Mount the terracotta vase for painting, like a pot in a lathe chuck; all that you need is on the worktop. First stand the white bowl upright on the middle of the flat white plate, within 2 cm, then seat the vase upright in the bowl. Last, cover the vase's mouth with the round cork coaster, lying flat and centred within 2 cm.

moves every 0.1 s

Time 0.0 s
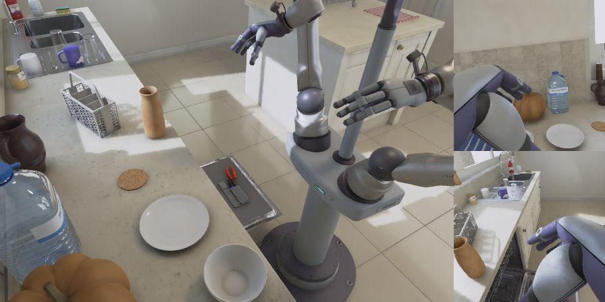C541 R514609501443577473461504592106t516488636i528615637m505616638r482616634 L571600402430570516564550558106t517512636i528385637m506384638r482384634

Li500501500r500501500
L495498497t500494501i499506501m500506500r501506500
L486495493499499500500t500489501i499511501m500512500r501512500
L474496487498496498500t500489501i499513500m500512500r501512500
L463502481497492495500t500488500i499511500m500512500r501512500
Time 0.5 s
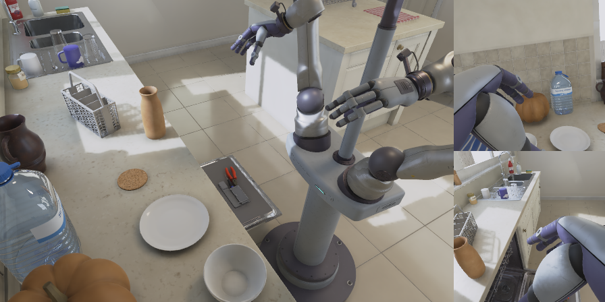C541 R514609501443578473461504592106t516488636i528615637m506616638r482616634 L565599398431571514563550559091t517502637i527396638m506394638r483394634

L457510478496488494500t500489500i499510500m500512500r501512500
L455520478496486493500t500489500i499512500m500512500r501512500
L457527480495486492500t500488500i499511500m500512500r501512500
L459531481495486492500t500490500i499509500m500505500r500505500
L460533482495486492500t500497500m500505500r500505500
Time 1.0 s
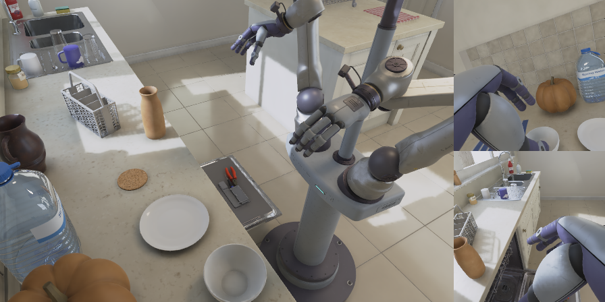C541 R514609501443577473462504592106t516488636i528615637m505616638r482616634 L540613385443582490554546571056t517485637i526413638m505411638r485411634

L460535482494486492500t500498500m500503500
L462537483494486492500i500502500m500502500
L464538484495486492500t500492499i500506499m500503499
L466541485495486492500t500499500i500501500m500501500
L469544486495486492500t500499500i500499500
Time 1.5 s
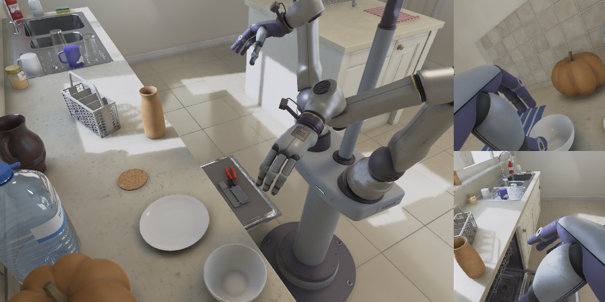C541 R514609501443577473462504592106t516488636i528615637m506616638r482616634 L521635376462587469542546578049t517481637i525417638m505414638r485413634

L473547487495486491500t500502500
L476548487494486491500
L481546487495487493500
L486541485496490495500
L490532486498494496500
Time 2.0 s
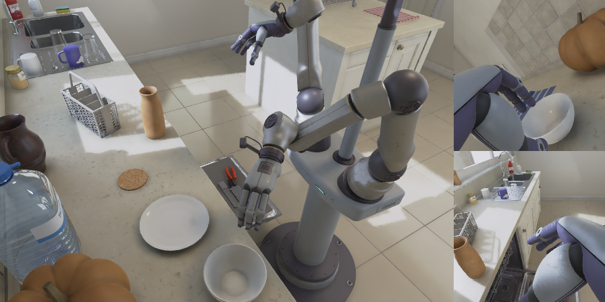C541 R514609501443577473462504592106t516488636i528615637m506616638r482616634 L511659368483588455530548582051t517482637i526415638m506414638r485413634

L494522490
L497512495
L499505498
hold
hold
L500501500t500499500i500501500m500501500r500501500
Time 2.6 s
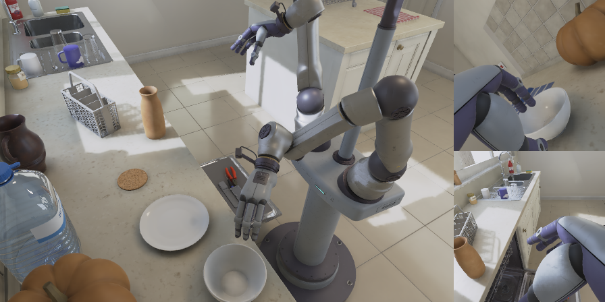C541 R514609501443577473461504592106t516488636i528615637m505616638r482616634 L510663366484588455529548583051t517482637i526415638m506414638r485413634

L499507497t500495500i499505500m500505500r500505500
L498514493
L496522488t500495500i499506500m500505500r500505500
L495528485t500496500i499506500m500505500r500505500
L496527486499500500500t500496500i499506500m500505500r500505500
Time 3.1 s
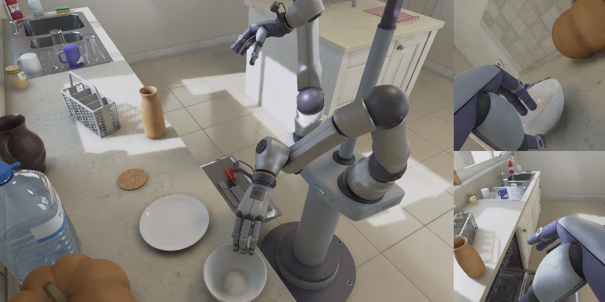C541 R514609501443577473461504592106t516488636i528615637m505616638r482616634 L508672361484588455530548583039t517477637i525422638m506420638r486419634

L497523488i499506500m500505500r500505500
L497517491t500496500i499506500m500505500r500505500
L497512494t500496500i499506500m500505500r500505500
L499507497t500496500i499506500m500505500r500505500
Lt500496500i499506500m500505500r500505500
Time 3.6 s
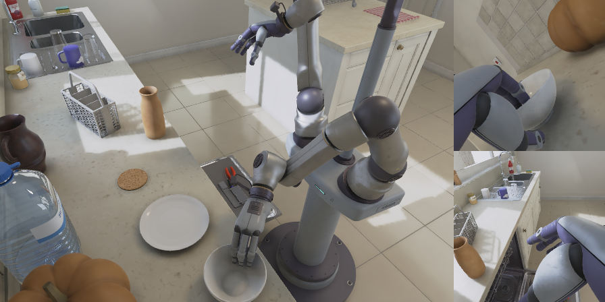C541 R514609501443577473461504592106t516488636i528615637m506616638r482616634 L507681357484587454529549582024t517471637i524432638m506429638r486428634

Lt499496500i499506500m500505500r500505500
Lt499495500i499506500m500505500r500505500
Lt500495500i499506500m500505500r500505500
Lt500495500i499506500m500505500r500505500
Lt500495500i500501500m500505500r500505500
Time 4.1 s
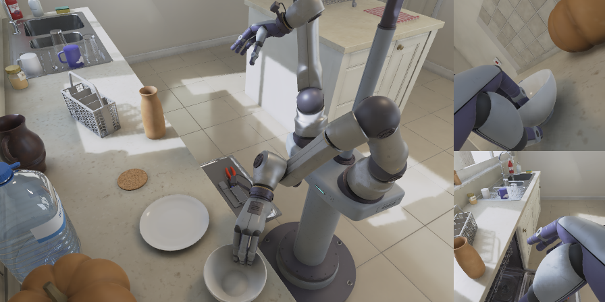C541 R514609501443577473461504592106t516488636i528615637m505616638r482616634 L507681357484587454529549582010t517464637i523440639m506437638r487436634

Lt500495500i500501499m500505500r500505500
Lt500495500i500500499m500505500r501506500
Lt500495500m500505500r500500499
L499496500t500495500m500501500r500499499
L499488499500501500500t500499499i500501499m500501499r500502499
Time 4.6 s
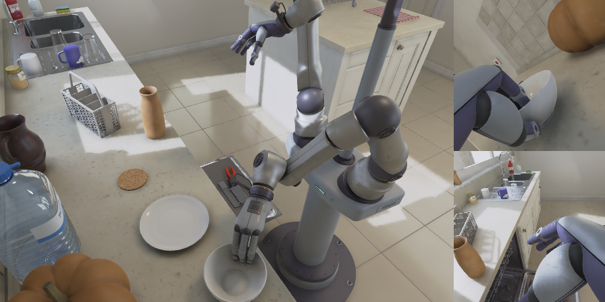C541 R514609501443578473461504592106t516488636i528615637m506616638r482616634 L507680357484587454530549582002t517459637i523440638m506441639r487437634

L497478500500503501500t501488496i499507498m500504498r500502499
L493468503499507501500t502479491i499513495m500508496r500503499
L486466512498511501500t503472488i499516493m500508496r500504498
L478470523498514502500t503471487i499518492
L472480533498515502500m500507496
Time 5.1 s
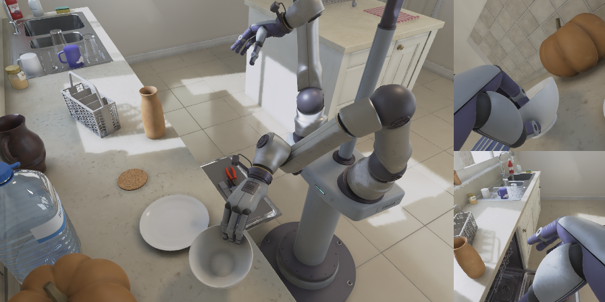C541 R514609501443578473462504592106t516488636i528615637m505616638r482616634 L499665364474586457543551575000t517458636i523442637m506444637r487439633

L470488538497515502500t503471487
L469495541497515502500
L469497540497515502500
L469497539498516502500
L469498539498516502500
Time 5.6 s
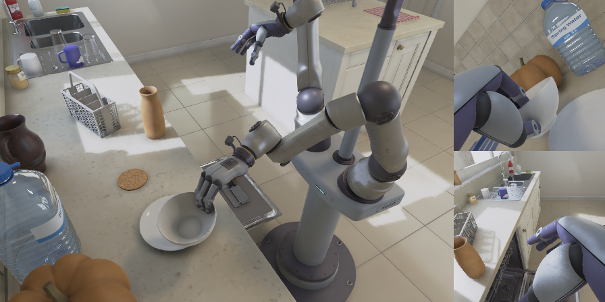C541 R514609501443578473462504592106t516488636i528615637m506616638r482616634 L483663384461584462560554559000t517458636i523442637m506444637r487439633

L473504535498514502500
L478512528498511502500
L485516518499507502500
L492516509499504502500
L498511502
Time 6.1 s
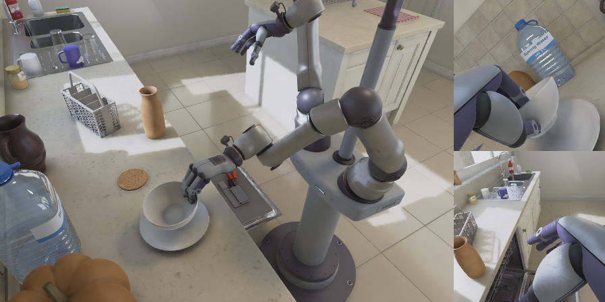C541 R514609501443577473461504592106t516488636i528615637m505616638r482616634 L473669398453582468568557546000t517458636i523442637m505444637r487439633

hold
L501500500
hold
hold
L499506501
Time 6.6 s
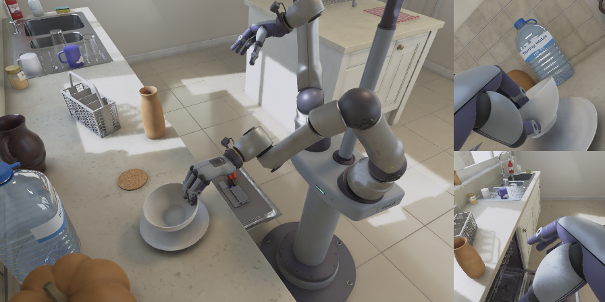C541 R514609501443577473461504592106t516488636i528615637m505616638r482616634 L473670398453582468568557546000t517458636i523442637m505444637r487439633

L498513502
L498514503
L500511502
L501511502
L501510501
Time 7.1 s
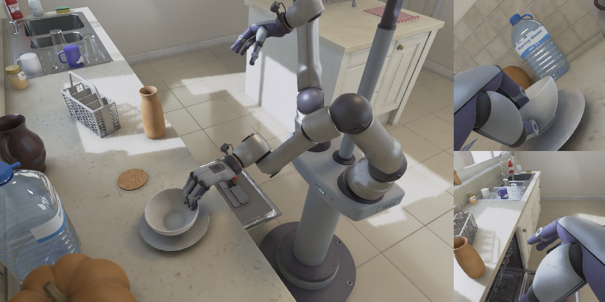C541 R514609501443577473461504592106t516488636i528615637m505616638r482616634 L473678399453582468568557546000t517457636i523442637m506444637r487440633

L501506501
hold
hold
hold
R490502501t500505501i500495501m500495500r500495500 L500501500t501485495i499508497m500503499r500501500
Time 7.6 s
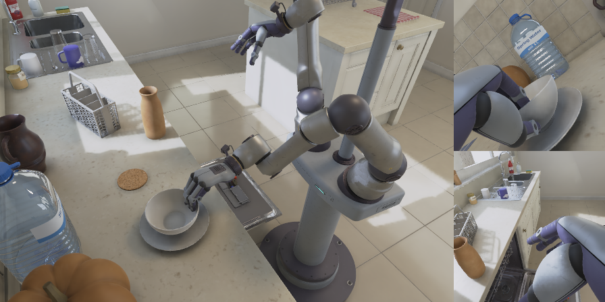C541 R514609501443577473461504592106t516488636i528615637m506616638r482616634 L473679399452582468567558546000t517457636i523442637m506444637r487439633

R479505502500499501500 L500500500t500501500i500501500m500501500r500501500
R467509503499498502500m500495500r500495500 Li500499500m500499500r500499500
R457512505499498503500t500505501m500500501 Lt500501500i500499500m500498500r500499500
R451513506499497504500t500501500m500499500 Lt500501499i500498499m500498499r500498500
R449513505499496504500 Lt500502500i500497500m500497500r500497500
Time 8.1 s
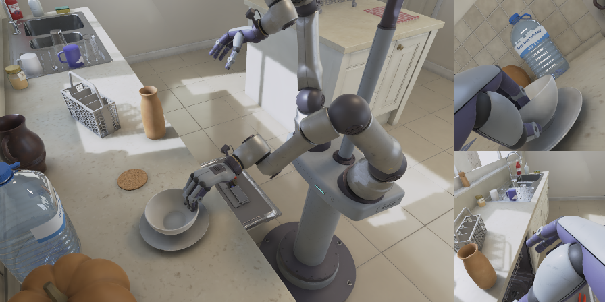C541 R492614503441575469457504590099t517495637i528610638m505611638r483610634 L473679399452582468567558546003t517460636i523440637m506441637r487437634

R448513505499497504500 Lt500509500i501490500m500489500r499491500
R448513505499497505500t500499500 L500499500t500511500i501487500m500488500r499491500
R448514506499496505500 L502493502t500509500i501490500m500488500r499491500
R448515505499496505500 L505485504
R449515503499497505500 L509474506
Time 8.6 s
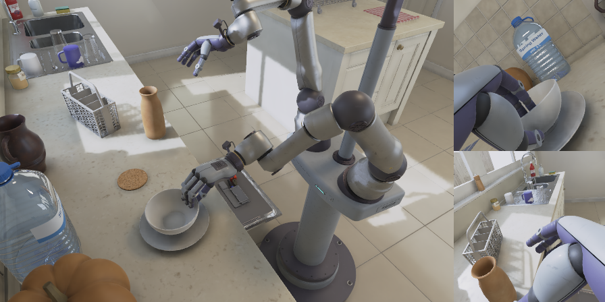C541 R464622506438569464451502587100t517493637i528610638m505610638r483610634 L475674400452582468567558546027t517471636i524427637m506427637r486426634

R450517501499497504500 L512466508
R457518498499497504500 L516458508500498499500
R463519496 L521452507500497499500
R475515494499499502500 L524451503500495500500
R485511494 L526453497500492500500
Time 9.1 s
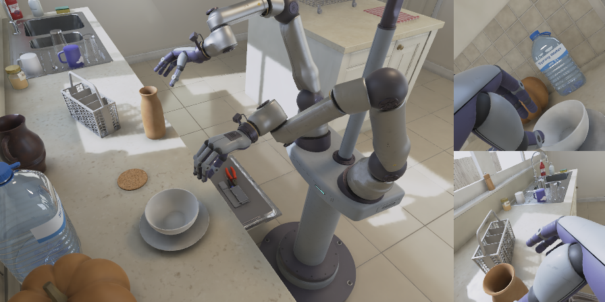C541 R445631505436566460447501585100t517493637i528610638m506610638r483610634 L485650403454582465564558550028t517471637i524427637m505427637r486425634

R494505497 L530456491500491500500
L533459487500490500500
L536463484500490499500
L538467482500491499500
L541471481500491500500
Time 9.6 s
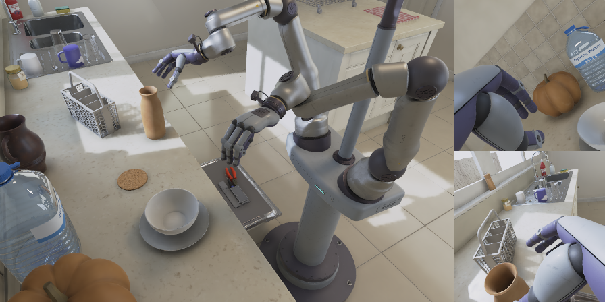C541 R444632504436566460448501585100t517493637i528610638m506610638r483610634 L505629394461582458555557561028t517471637i524427637m505427637r486425634

L543474480500490500500
L544477480500490500500
L545479479500490499500
L545479479500491499500
L545479478500491499500
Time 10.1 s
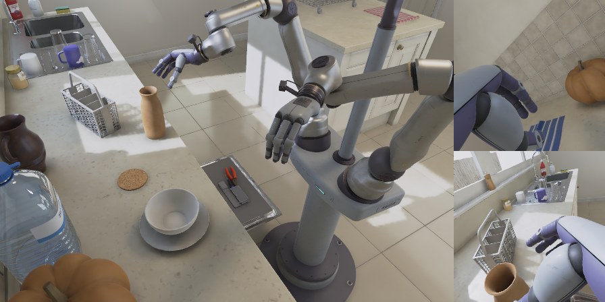C541 R444632504436566460448501585100t517493637i528610638m505610638r483610634 L526618383468582452545557569028t517471637i524427637m506427637r486425634

L546482478500490500500
L546486479500490500500
L547491478500491499500
L548497477500491499500
L543503479499493500500
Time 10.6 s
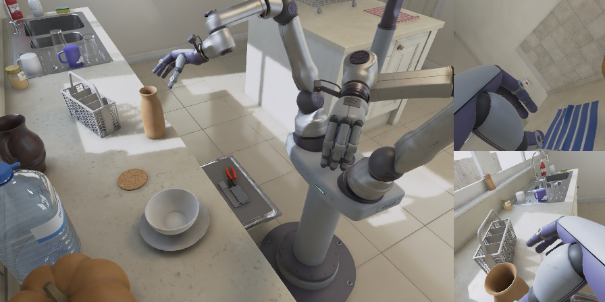C541 R444632504436566460447501585100t517493637i528610638m505610638r483610634 L553611370477582448532557576028t517471637i524427637m505427637r486425634

L536507483499495500500
L527508487500497499500
L518506492
L508503496
hold
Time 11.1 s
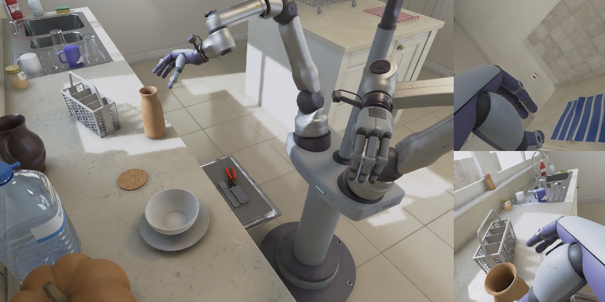C541 R444632504436566460448501585100t517493637i528610638m505610638r483610634 L566614364480582446529557577028t517471637i524427637m506427637r486425634

hold
L500500500
R499501499t500502500i500498500m500497500r500497500
R494505496t500508500i499493500m500492500r501492500
R489510493t500511500i499489500m500488500r501488500
R483516489t500511500i499490500m500488500r501488500
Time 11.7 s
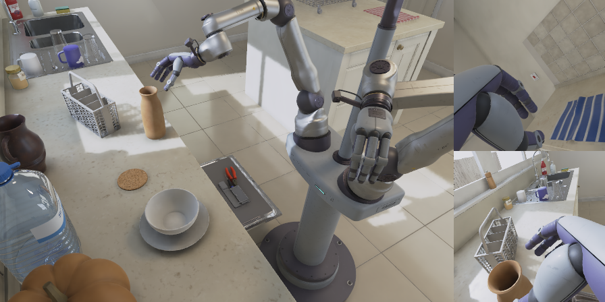C541 R440635502436566460448501585082t517502637i527601638m505601638r484601634 L566614364480582446529557577028t517471637i524427637m505427637r486425634

R479519487t500510500i499490500m500488500r501488500
R480519488t500510500i499490500m500488500r501488500
R484516490500500501500t500510500i499490500m500488500r501488500
R488512492t500509500i499490500m500488500r501488500
R491509494t500509500i500503500m500488500r501488500
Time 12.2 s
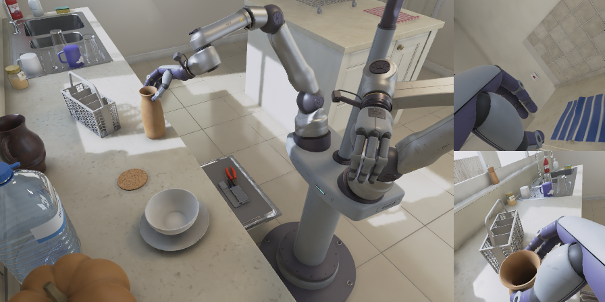C541 R431644497436566460447500585053t517516637i526587639m506584638r485583634 L565614364480582446529557577028t517471637i524427637m505427637r486425634

R496505497t500509500m500500499r500495500
Rt500503499i500496499m500499499
Rt500515497i499485498m500495498
Rt501524495i498478497m500489498r500496499
R500501499t501527494i499483497m500489497r500494499
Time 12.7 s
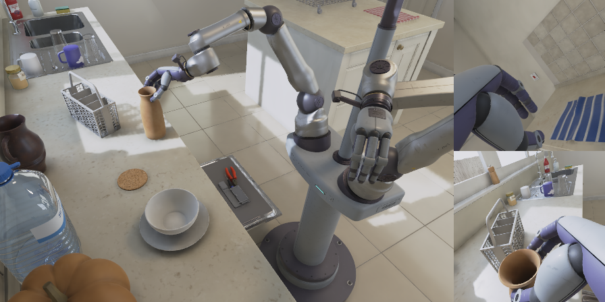C541 R430644496436566460448500585049t517518637i525584638m506583638r486580634 L565614364480582446529557577028t517471637i524427637m505427637r486425634

Rt501529493i499482497m500487497
Rt501530493m500487497
hold
Rr500495499
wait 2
R500493499
R500484497
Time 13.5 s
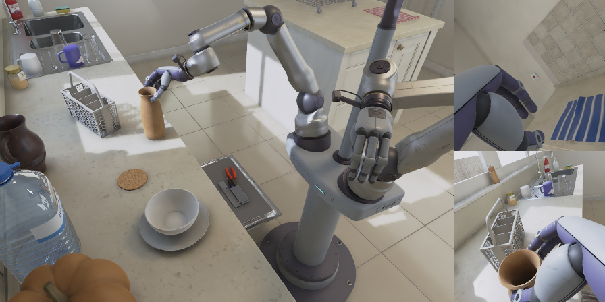C541 R430644496436566460447500585048t516518637i525583638m505582638r486577634 L565614364480582446529557577028t517471637i524427637m506427637r486425634

R502473490500498501500
R506467482500495500500
R510464473500491500500t505531493
R511467465500489501500
R512471459499488501500
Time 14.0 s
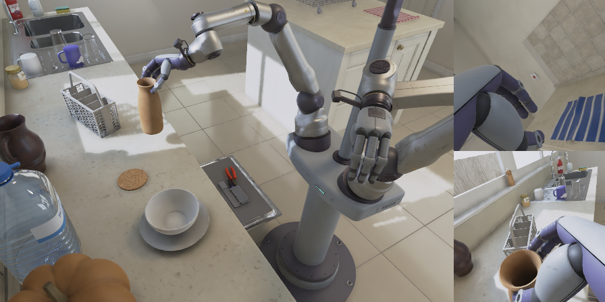C541 R433629486440566455440500580048t515518637i525583638m505582638r486576633 L565614364480582446529557577028t517471637i524427637m506427637r486425634

R512475456499487500500
R513478455500487500500t505531493
R514482454500488500500
R514486452499487500500
R513491452499487500500
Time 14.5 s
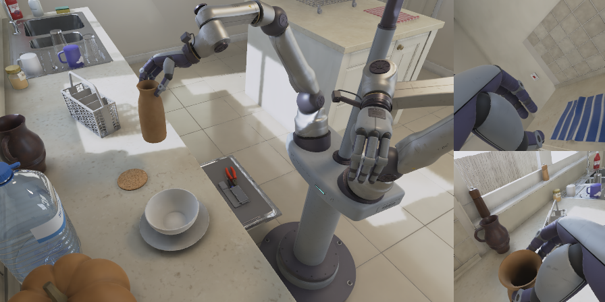C541 R440618461452566442423500564048t516518637i525583638m505581638r486576633 L565614364480582446529557577028t517471637i524427637m506427637r486425634

R514494451499488501500
R514496450499488501500t505531493
R514498451500487500500
R514499451500487500500
R514499451499488500500
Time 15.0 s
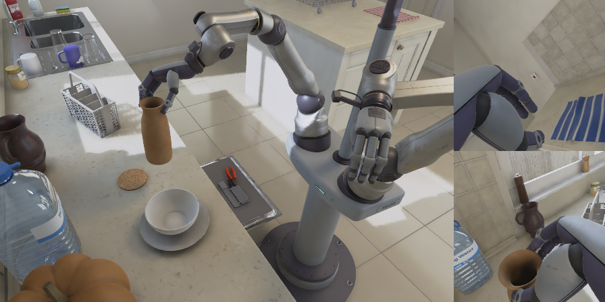C541 R449616430469566432409500542048t516518637i525583638m505581638r486575633 L565614364480582446529557577028t517471637i524427637m506427637r486425634

R514499451499488500500
R514499451499487500500
R514499450499487500500
R513500452499489500500
R513503454499490501500
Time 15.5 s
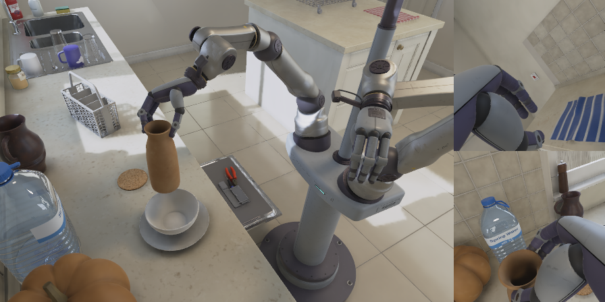C541 R456616402485566426402500520048t517518637i525583638m505581638r486575633 L565614364480582446529557577028t517471637i524427637m506427637r486425634

R510506463499493501500
R508509471500495500500
R505510483
R502510493
R501505498
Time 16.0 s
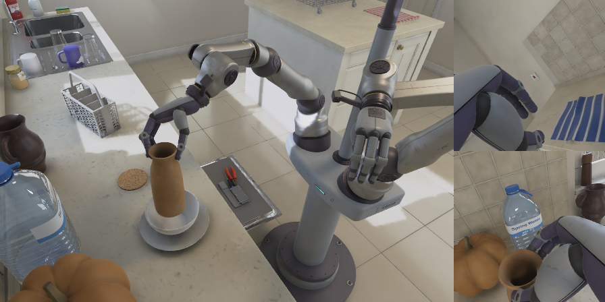C541 R460621389491566426401500512048t517518637i525583638m506581638r486575633 L565614364480582446529557577028t517471637i524427637m505427637r486425634

R501501500499500500500
Rt505531492r499500501
hold
hold
Rt504531492r499502500
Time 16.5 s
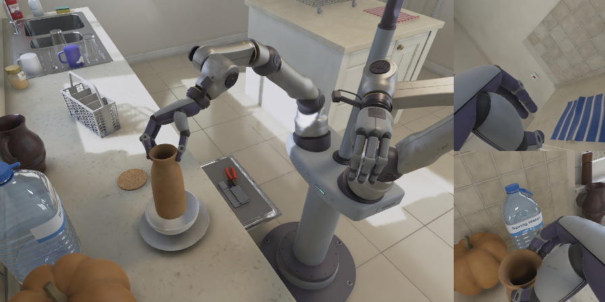C541 R460622389491566425401500512048t517518637i525584638m505581638r486575634 L565614364480582446529557577028t517471637i524427637m505427637r486425634

R499504501
R499513502501500500500
R498522503503500500500t504530492r500498500
R498528503503500500500r500496499
R499528502502500500500
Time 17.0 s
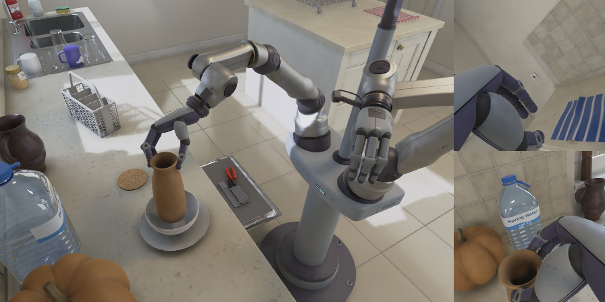C541 R459631389491568427401500512048t517518637i525584638m506581638r486576634 L565614364480582446529557577028t517471637i524427637m505427637r486425634

R500521502
R501514501
R500510501
R500507500
hold
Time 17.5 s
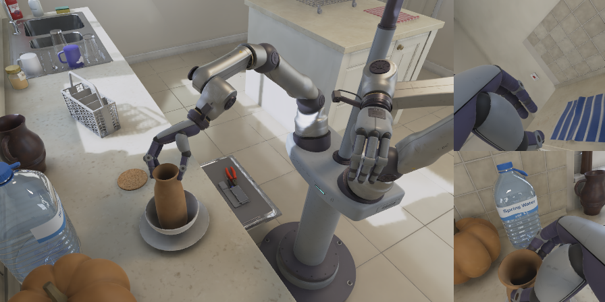C541 R459640390491568428401500512048t518518637i525584638m505581638r486574633 L565614364480582446529557577028t517471637i524427637m506427637r486425634

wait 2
Rt502523496i499487498m500491498r500499500
R500499501t501508499i500496499m500497499r500499500
Rt500499500i500501500m500501500r500501500
Rt500499500i500501500r500502500
Rt500499500i500502500m500502500r500503500
R500500500501500500500t501499500i500502500m500503500r500503500
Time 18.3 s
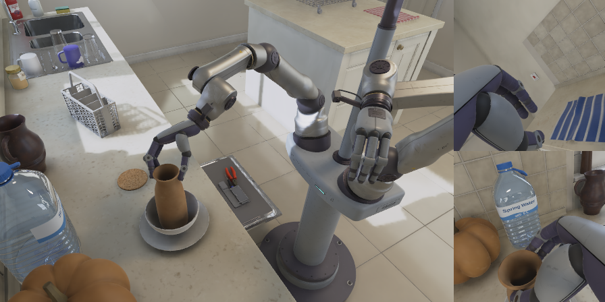C541 R459640390491568428401500512052t517515637i526586638m505583638r486576633 L565614364480582446529557577028t517471637i524427637m506427637r486425634

Rt501495500i501506500m500507500r499507500
R500500501t500490500i501511500m500511500r499514501
R501496506t499490500m500511500r499515501
R501490511t499494500i501505500r499514500
R502483518t499499500r499508500
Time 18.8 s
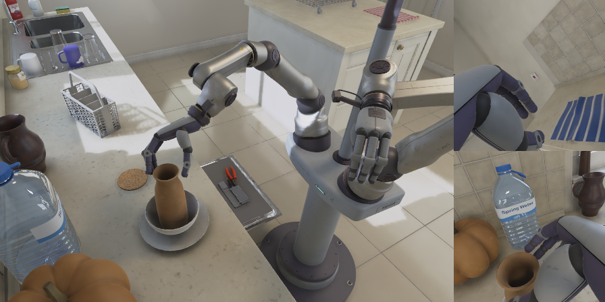C541 R460638392491569428401499512073t517506637i527596638m505595638r485591634 L565614364480582446529557577028t517471637i524427637m506427637r486425634

R502479525
R496476533501501501500
R488481536502501501500
R476497529503501503500
R464516520505502504500
